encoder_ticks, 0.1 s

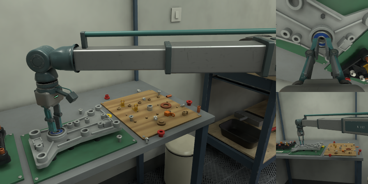R joints 36 89 238 238 0 -89 20, 807 -550 82, 0 0 -100, 82 57 0, 14. Torso joints 657. Base. Camera 916 139 464, -50 -78 -38, -84 55 -1
2457,3065,238,238,2046,1031,2271,14,657,0,0,2048

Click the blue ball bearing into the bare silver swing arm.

2457,3064,237,237,2046,1033,2031,14,657,0,0,2048
